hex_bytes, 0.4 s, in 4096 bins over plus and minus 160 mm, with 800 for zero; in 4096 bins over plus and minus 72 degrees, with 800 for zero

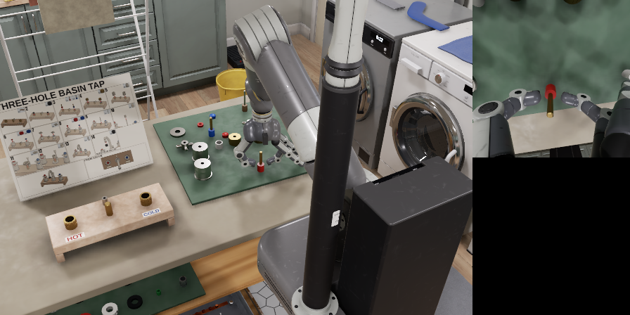R 61 1018 1284, 0 100 0, 99 0 14, 34, tips 0 -30 158, 30 125 157, 0 27 160, -30 124 158. Base. Camera 1054, -1 61 79, 100 2 0

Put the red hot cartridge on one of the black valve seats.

800800800800800800DA88008457FE8008008008007A5801800800800800800800
